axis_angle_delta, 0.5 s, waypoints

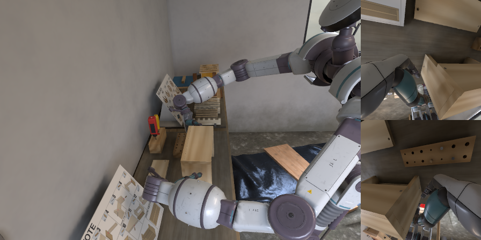R 612 -195 954, -73 68 -7, 9 0 -100, 40, tips 21 16 153, 21 100 155, 8 54 92. L 615 195 952, -74 -66 -8, -11 0 99, 40, tips 22 -16 153, 21 -100 154, 8 -54 93. Base. Camera 536 945 1704, 14 -86 -49, -99 -11 -9

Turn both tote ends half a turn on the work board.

right position: -1.1 -0.2 0.4; rotation: -0.60 -0.78 -0.16 9.0; gripper: 3.8; thumb: 0.0 0.2 0.0; index: 0.0 -0.2 0.0; middle: 0.0 0.0 0.0
left position: -1.3 0.1 0.4; rotation: 0.04 -1.00 -0.06 9.1; gripper: 3.3; thumb: 0.0 -0.2 0.0; index: 0.1 0.2 0.0; middle: 0.1 0.0 0.0
base: 0.0 0.0 0.0
